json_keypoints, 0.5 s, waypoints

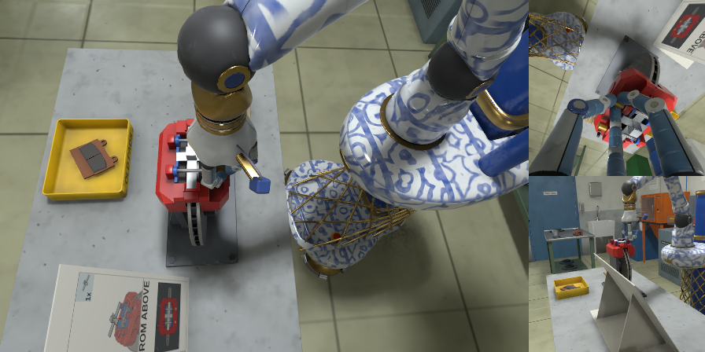R 523 71 281, 0 0 -100, 98 -21 0, 5, tips 0 -9 146, 11 3 145, -11 3 145. Base. Camera 569 286 754, -21 -36 -91, -96 28 11
{"arm": {"points": [524.0, 70.6, 401.0, 511.2, 73.7, 281.1, 535.7, 68.5, 280.9], "thumb": [0.0, -9.0, 145.6], "index": [10.6, 3.4, 145.1], "middle": [-10.9, 3.4, 145.1]}, "base": [0.0, 0.0, 0.000]}

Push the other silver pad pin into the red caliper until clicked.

{"arm": {"points": [522.5, 70.8, 400.4, 512.3, 73.3, 280.4, 531.9, 69.1, 280.4], "thumb": [0.0, -9.4, 145.4], "index": [11.6, 3.3, 145.1], "middle": [-12.0, 3.1, 145.0]}, "base": [-0.4, 0.0, 0.000]}
